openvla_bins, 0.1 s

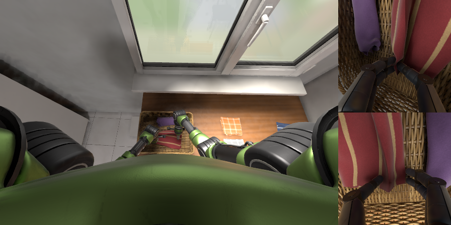R 70 168 1049, 0 37 93, 1 -93 37, 48, tips 0 -33 145, 12 32 147, -12 32 147. L -110 168 1032, 0 -11 99, -1 99 11, 0, tips 0 11 146, 12 -5 147, -12 -5 148. Base. Head 0 69. Camera 1071, 0 -36 -93

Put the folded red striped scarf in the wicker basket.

128 128 128 128 128 128 98 128 128 128 128 128 128 128 128 128 128 130 129 124 128 128 0 128 128 128 128 128 128 128 128 128 128 128 128 128 128
